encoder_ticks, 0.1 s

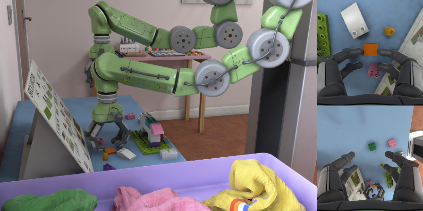R joints 14 -16 87 42 120 148 -62, 488 -299 150, 0 0 -100, -98 22 0, 69, tips 19 -43 147, 18 43 146, -18 43 146, -18 -42 146. L joints -25 16 30 54 137 124 -8, 533 -12 11, 0 0 -100, 98 18 0, 33, tips 18 25 131, 18 -24 131, -18 -25 131, -18 25 130. Torso joints 635. Base. Camera 749 996 460, -34 -90 -29, -94 35 3
2207,1864,3039,2524,3409,3736,1344,69,19,-43,147,18,43,146,-18,43,146,-18,-42,146,1765,2225,2393,2660,3602,3458,1955,33,18,25,131,18,-24,131,-18,-25,131,-18,25,130,635,0,0,2048

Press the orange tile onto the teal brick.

2207,1863,3039,2524,3409,3736,1344,70,19,-42,147,18,43,146,-18,42,146,-18,-42,146,1764,2229,2372,2658,3620,3427,1974,26,18,23,131,18,-19,131,-18,-20,131,-18,20,131,635,0,0,2048
